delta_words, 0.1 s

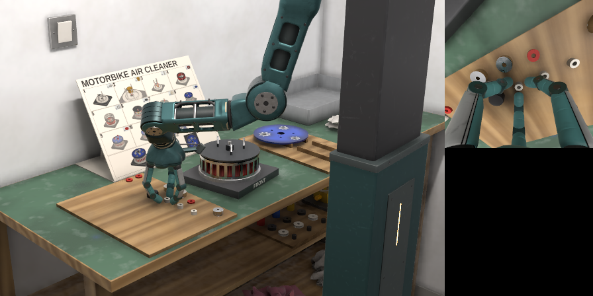R -142 717 1535, 0 100 0, -20 0 -98, 25, tips 0 -21 152, 18 10 152, -18 10 152. Base. Camera 1541, 0 36 93, 100 0 0

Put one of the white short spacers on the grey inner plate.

R down 1 close 8t500504500i496498500m503498500
